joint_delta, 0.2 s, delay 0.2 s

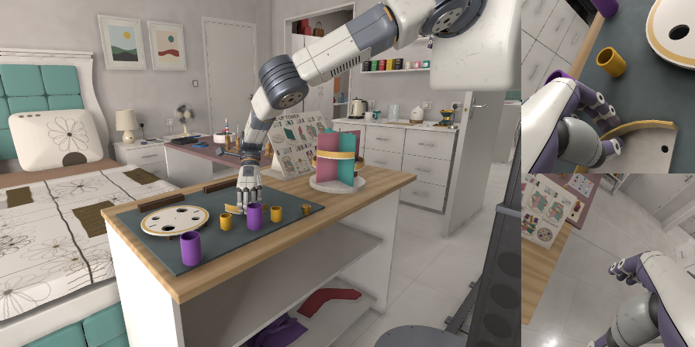R joints 107 96 -66 129 -86 92 -146, 370 -390 542, 0 0 -100, 100 0 0, 96, tips 15 -12 123, 21 106 124, 4 106 125, -13 107 122, -28 104 102. L joints 51 48 -86 61 67 -91 164, 440 485 28, 0 0 -100, 82 -57 0, 12, tips 16 -34 125, 24 -61 126, 6 -61 125, -10 -40 66, -22 -39 60. Torso joints 857. Base. Camera -324 876 403, 82 -49 -29, -51 -86 -3

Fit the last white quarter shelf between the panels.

L500500500500500500500488t499491500i500509500m500508500r500500500l501500499 B500500500
